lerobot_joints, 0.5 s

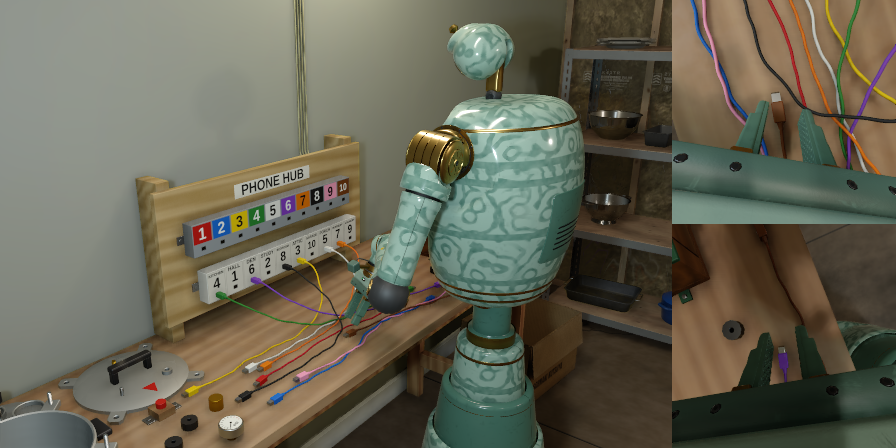R joints 89 28 -136 122 -139 94 -8, 265 -246 119, -9 -45 -89, -99 16 1, 26. L joints 9 23 -53 110 43 -138 165, 304 201 52, 23 45 -87, 89 -46 0, 34. Torso joints 449. Base. Camera -653 1362 818, 62 -72 -32, -76 -65 -2
{"right_j1.pos": 88.7, "right_j2.pos": 28.3, "right_j3.pos": -135.6, "right_j4.pos": 121.6, "right_j5.pos": -139.2, "right_j6.pos": 94.2, "right_j7.pos": -8.3, "right_grip.pos": 24, "left_j1.pos": 8.6, "left_j2.pos": 22.9, "left_j3.pos": -52.8, "left_j4.pos": 110.1, "left_j5.pos": 43.3, "left_j6.pos": -138.1, "left_j7.pos": 165.0, "left_grip.pos": 31, "t1.pos": 448.6, "forward.pos": 0.0, "left.pos": 0.0, "turn_left.pos": 0.0}

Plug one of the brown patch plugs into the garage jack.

{"right_j1.pos": 88.7, "right_j2.pos": 28.3, "right_j3.pos": -135.6, "right_j4.pos": 121.5, "right_j5.pos": -139.2, "right_j6.pos": 94.2, "right_j7.pos": -8.3, "right_grip.pos": 24, "left_j1.pos": 7.4, "left_j2.pos": 22.7, "left_j3.pos": -53.6, "left_j4.pos": 104.2, "left_j5.pos": 34.8, "left_j6.pos": -127.6, "left_j7.pos": 160.4, "left_grip.pos": 31, "t1.pos": 448.9, "forward.pos": 0.1, "left.pos": 0.0, "turn_left.pos": 0.0}
